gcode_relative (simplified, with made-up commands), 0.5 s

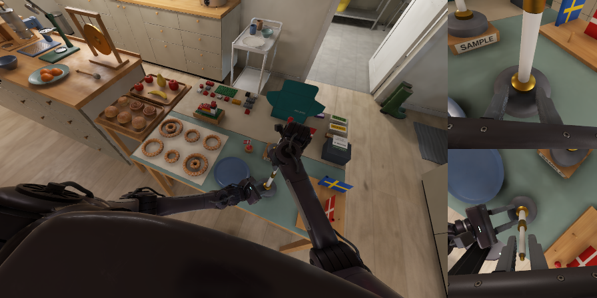R 504 -77 234, 0 0 -100, 61 -80 0, 17. L 482 -54 41, 60 -60 -53, -71 -71 0, 40. Base. Camera 119 24 845, 54 18 -82, 32 -95 0

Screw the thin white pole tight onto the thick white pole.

T1 G91 G1 X-0.4 Y0.4 Z0.0 A-0.1 B0.1 C58.4 S17.1
